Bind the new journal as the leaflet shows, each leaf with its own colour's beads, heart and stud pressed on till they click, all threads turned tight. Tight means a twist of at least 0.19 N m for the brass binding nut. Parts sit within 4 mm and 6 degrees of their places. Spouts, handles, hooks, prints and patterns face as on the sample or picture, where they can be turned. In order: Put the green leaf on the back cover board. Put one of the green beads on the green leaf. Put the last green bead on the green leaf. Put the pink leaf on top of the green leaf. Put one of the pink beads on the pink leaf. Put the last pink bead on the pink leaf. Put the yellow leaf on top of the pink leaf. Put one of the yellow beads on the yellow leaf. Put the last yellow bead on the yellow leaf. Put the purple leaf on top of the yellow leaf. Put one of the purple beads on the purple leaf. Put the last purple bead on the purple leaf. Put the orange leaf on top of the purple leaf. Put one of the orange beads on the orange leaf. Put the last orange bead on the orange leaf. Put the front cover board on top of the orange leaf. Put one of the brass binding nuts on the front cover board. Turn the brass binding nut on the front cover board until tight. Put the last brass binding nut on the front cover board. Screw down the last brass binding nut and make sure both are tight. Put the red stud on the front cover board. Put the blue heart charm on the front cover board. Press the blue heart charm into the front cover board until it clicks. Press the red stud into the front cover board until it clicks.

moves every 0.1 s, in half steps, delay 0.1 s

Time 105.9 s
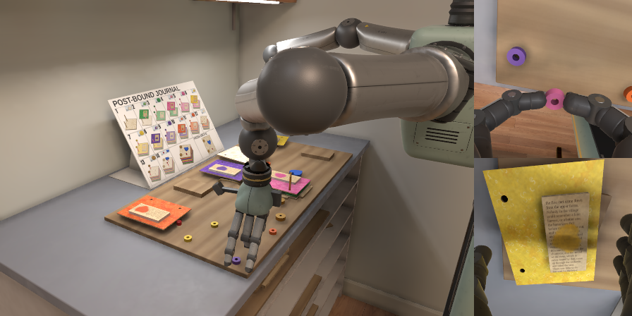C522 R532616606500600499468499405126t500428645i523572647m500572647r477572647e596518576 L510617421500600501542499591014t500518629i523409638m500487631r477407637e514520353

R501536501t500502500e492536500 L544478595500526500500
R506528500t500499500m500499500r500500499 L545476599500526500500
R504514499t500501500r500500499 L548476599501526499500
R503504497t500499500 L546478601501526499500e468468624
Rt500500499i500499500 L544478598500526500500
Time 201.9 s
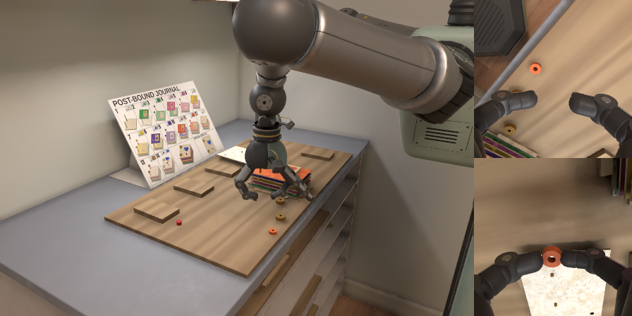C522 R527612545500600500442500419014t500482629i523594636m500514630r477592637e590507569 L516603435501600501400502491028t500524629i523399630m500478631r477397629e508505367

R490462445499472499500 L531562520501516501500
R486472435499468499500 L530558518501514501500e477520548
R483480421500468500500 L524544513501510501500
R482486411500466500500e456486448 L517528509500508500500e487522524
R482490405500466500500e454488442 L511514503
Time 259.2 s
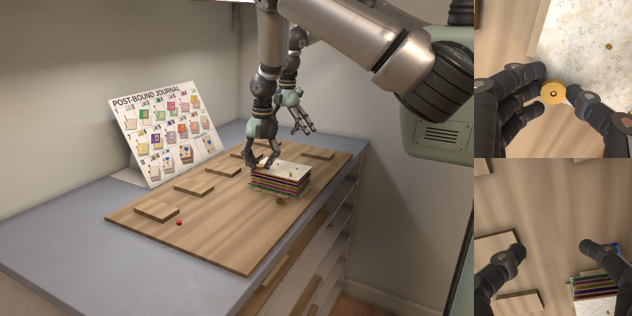C522 R542597560500600499579500438053t500464645i523603629m500534647r477603629e609496577 L517606501501600500598500479024t500522645i523483645m500480647r477484645e516488440

L501472499t500504499i500495500m500496499r500496500
L501470499t500505500i500494501m500495500r500493501
L503476497t500504500i500495501
Lt500502500r500495501
Li500498501
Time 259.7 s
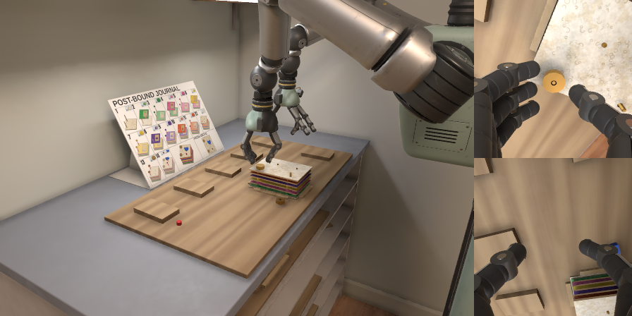C522 R542597560500600499579500438053t500464645i523603629m500534647r477603629e609495577 L517600501500600500598500480033t500526645i523477646m500476647r477477646e517484438

hold
hold
L500498497
hold
hold
L500498497
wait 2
Lr500499500
Lt500505502i500495501m500495501r500491502
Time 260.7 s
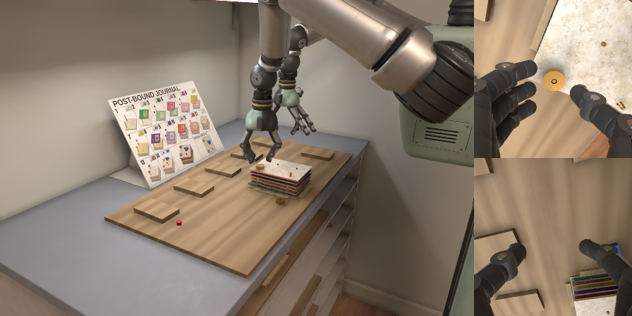C522 R542597560500600499579500438053t500464645i523603629m500534647r477603629e609495577 L517600501501600500598500480033t500526645i523476647m500475647r477476647e517484438

Lt500518505i500480504m500481504r500474505
Lt500535504i500463503m500464503r500445497
Lt500541500i500460499m500460499r500439486
Lt500535496i500469496m500469496
Li500483496m500483496
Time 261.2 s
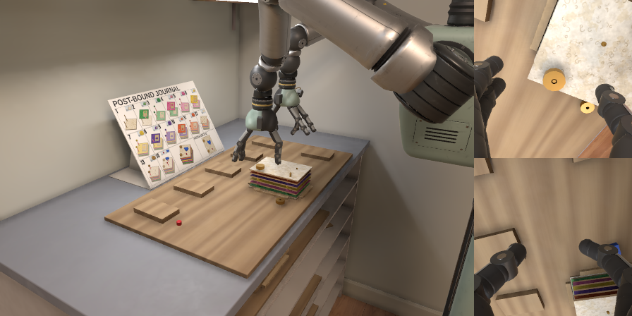C522 R542597560500600499579500438053t500464645i523603629m500534647r477603629e609495577 L517600501501600500598500480120t500569648i523431648m500431648r477410638e517484438

Lt500511496r500487491
Lm500497499r500490493
L500500497500496500500t500501499i500500499m500500499r500492494
L500500497500464500500t500497500i500504500m500504500
L501498499501424501500t500493500i500507500m500507500
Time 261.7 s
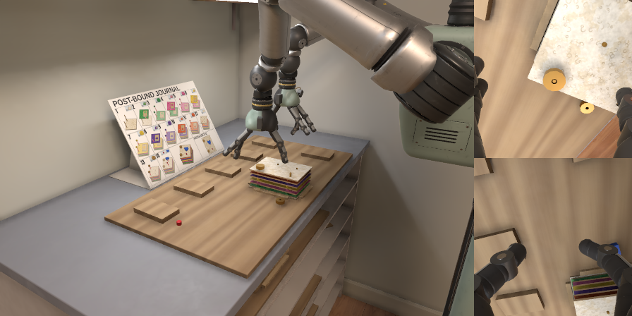C522 R542597560500600499579500438053t500464645i523603629m500534647r477603629e609495577 L517600501501600500600500491126t500574645i523428647m500428647r477398630e516485438

L501498499501402501500t500491500i500509500m500509500
L501500496500400500500t500490499i500510499m500510499
L501498496500398500500t500491499i500510499m500510499
L503498497500398500500t500493500i500511500m500510500
L501500499500396500500t500494500i500511500m500511500
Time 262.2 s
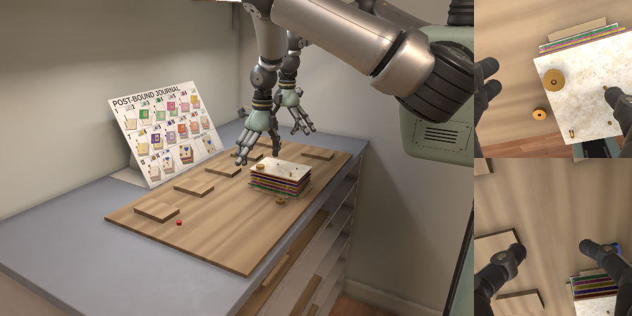C522 R542597560500600499579500438053t500464645i523603629m500534647r477603629e609495577 L517600501500600500565500576099t500560645i523444646m500444646r477398629e511492435

L501500499500398500500t500494500i500511500m500511500
L500498497500398500500t500493499i500511500m500512500e490522499
L501498496500398500500t500492499i500511500m500512500
L503498497500398500500t500491499i500512500m500512500
L501500499500398500500t500491500i500512500m500512500
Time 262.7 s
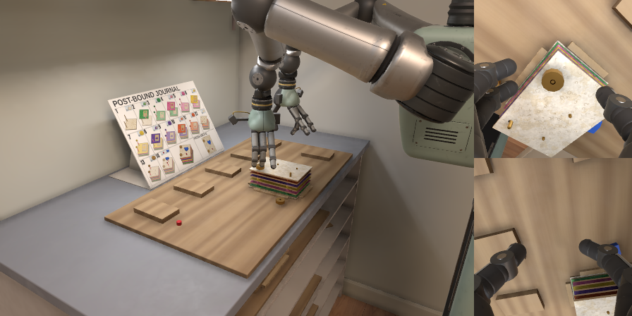C522 R542597560500600499579500438053t500464645i523603629m500534647r477603629e609496577 L517600501501600500475501597072t500551645i523460647m500461647r477398629e508499434

L501498499500398500500t500490500i500512500m500512500
L501498499500398500500t500490500i500511500m500511500e493518499
L501500499501396501500t500490500i500505500m500505500e501500504
L501498496499398501500t500490500i500505500m500504500
L503498497500398500500t500489500e503498506
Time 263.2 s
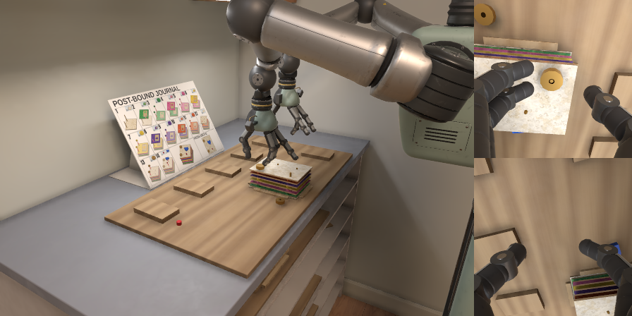C522 R542597560500600499579500438053t500464645i523603629m500534647r477603629e609495577 L517600501501600500406501534047t500538645i523473647m500473647r477398629e506503433

L501500499500398500500t500488500m500502500e501498501
L501498499500398500500t500497499i500503499m500504499
L500498497500398500500t500499500i500501500m500501500e499502499
L500498497501398501500t500498500i500499500e501496501
L503498497501398501500t500499500i500500501m500500501e499502499
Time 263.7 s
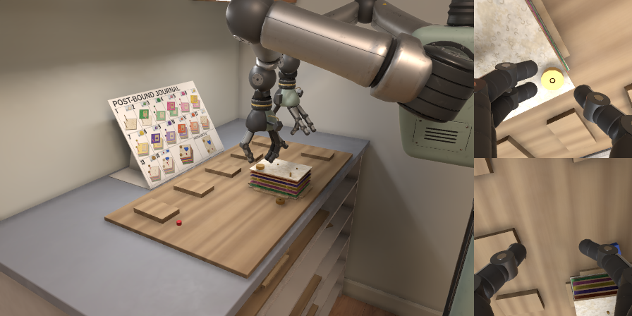C522 R542597560500600499579500438053t500464645i523603629m500534647r477603629e609495577 L516600502501600501419501442036t500530645i523476646m500476646r477398629e506502433

L503500497500398500500t500495499i500504499m500504499r500501501e500502503
L500498497500398500500t500498500i500499500m500499500r500500499e500504503
L500498497500398500500i500501500m500500499e503496503
L501500496500396500500t500499501i500498501m500498501
L501498499501398501500i500499500m500499500e500504503
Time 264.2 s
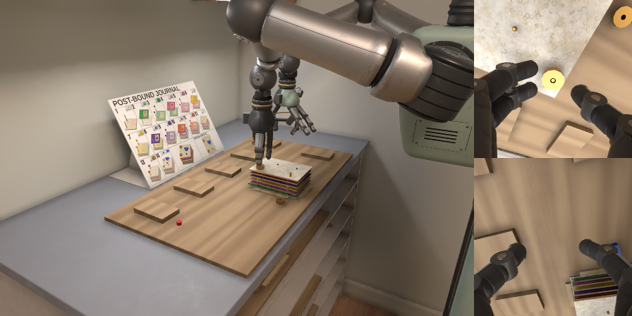C522 R542597560500600499579500438053t500464645i523603629m500534647r477603629e609496577 L517600501501600501512501401033t500527645i523476647m500476647r477401633e506503433

L501500499501398501500r500498498e503496503
L501496499500398500500t500499500
L503498497500400500500r500498498e494518503
L501504496500430500500r500495496
L500510497
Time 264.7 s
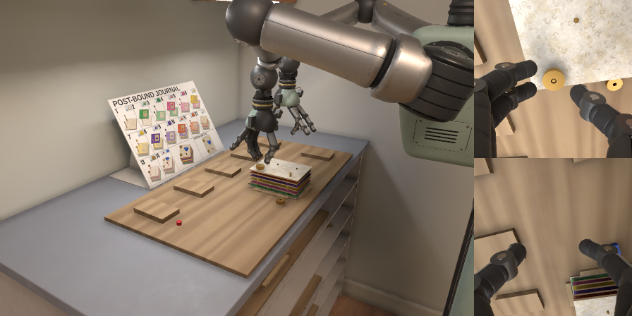C522 R542597560500600499579500438053t500464645i523603629m500534647r477603629e609495577 L517601501500600500578500438033t500527645i523476646m500476646r477402633e505504433

L500512497
L501512499
L503512497r500498498
L503512497
L503512497
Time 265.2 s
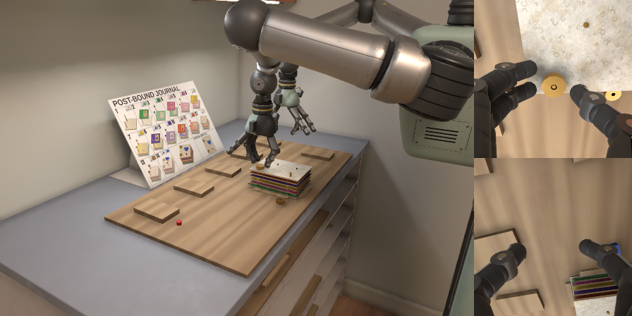C522 R542597560500600499579500438053t500464645i523603629m500534647r477603629e609495577 L517604501500600500578500438033t500526645i523476646m500476646r477399631e505507433

L503512497r500498498
L501508499
Lr500497497
hold
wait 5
L499498493t500497500i500502500m500502500r500498498
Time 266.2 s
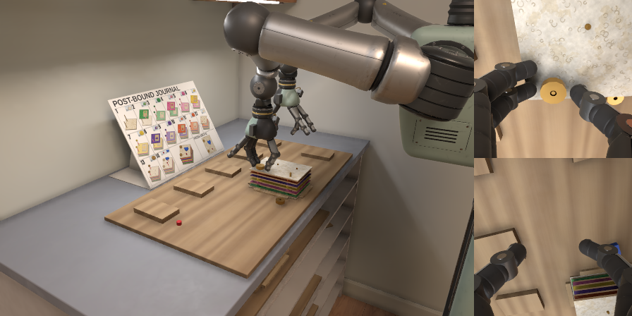C522 R542597560500600499579500438053t500464645i523603629m500534647r477603629e609495577 L517606501500600500578500438033t500526645i523476646m500476646r477399631e505508434

L496498487t500495500i500505500m500504500
L497498489500502500500t500495500m500504500
Lt500495500i500504500m500504500
L500498497500502500500t500495500i500505500m500504500
L501498499501504501500t500495500m500504500
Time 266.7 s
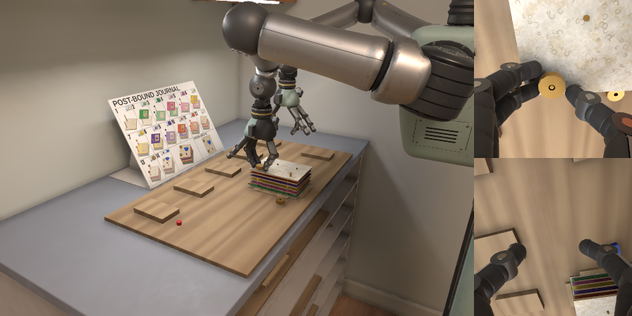C522 R542597560500600499579500438053t500464645i523603629m500534647r477603629e609495577 L516606500500600500577500437022t500520645i523481646m500480646r477400632e504508432

L501498499t500495500i500505500m500499500
L500498497500502500500t500500499i500505500
Li500505500
L501500499500502500500t500501500i500505500
L501500499500504500500t500493498i500503499m500504499
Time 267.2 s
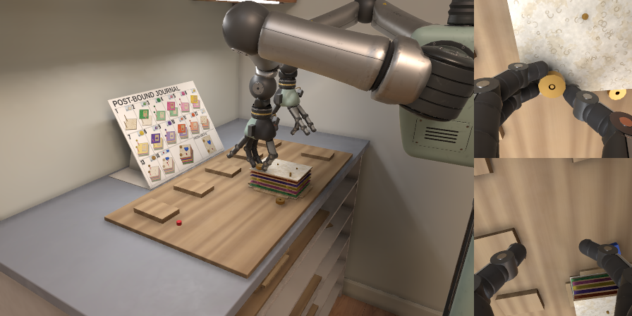C522 R542597560500600499579500438053t500464645i523603629m500534647r477603629e609495577 L516606500500600500576500435023t500520645i523488647m500479647r477400632e504508432

Lt500485495i500509496m500511497r500501500
L501498496500502500500t500483493i500510495m500513496r500505504
L501498499500502500500t500482492i500512494m500514495r500506505
L501498499500504500500t500480490i500514493m500517493r500505504
L501498499500508500500t500479490i500515493m500519493r500503502
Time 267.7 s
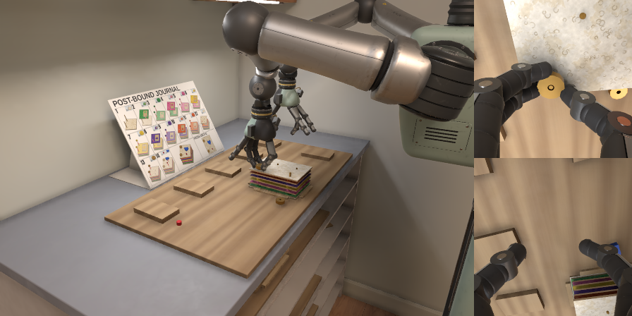C522 R542597560500600499579500438053t500464645i523603629m500534647r477603629e609495577 L516606500500600500574500433017t500516644i523490645m500481646r477407638e504508433

L501498499500524500500t500479490r500503502e503492503
L500498500500544500500i500514494m500519493
L500498500500556500500r500503502
L500498500501558499500
L500498500500556500500e507486507
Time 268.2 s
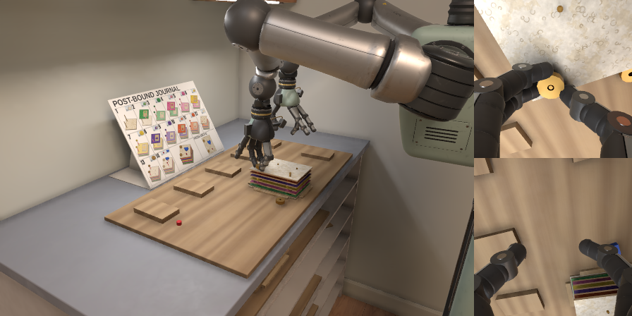C522 R542597560500600499579500438053t500464645i523603629m500534647r477603629e609495577 L516607501500600501538501407016t500515644i523491645m500481646r477412641e505506433

L500498500500556500500
L501498501500556500500
L501498501499552499500
L501498501499534499500
L501498499t500476488i500516493m500522491
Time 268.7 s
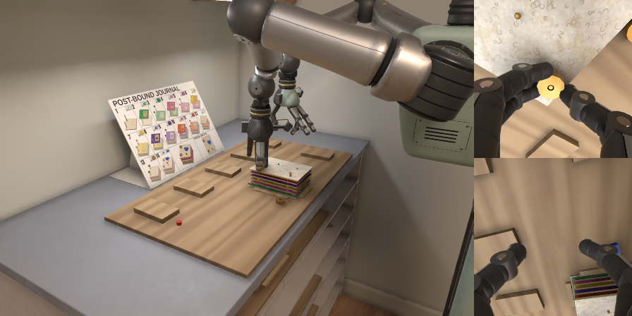C522 R542597560500600499579500438053t500464645i523603629m500534647r477603629e609495577 L515606501501600500497500400016t500515644i523491645m500481646r477413641e506503435

Lt500473485i500518491m500524489
Lt500470483i500520490m500527488
L503498497500504500500
L503498500500522500500t500471483e507490507
L501498501500544500500
L504498501500554500500t500473485i500518491m500525489
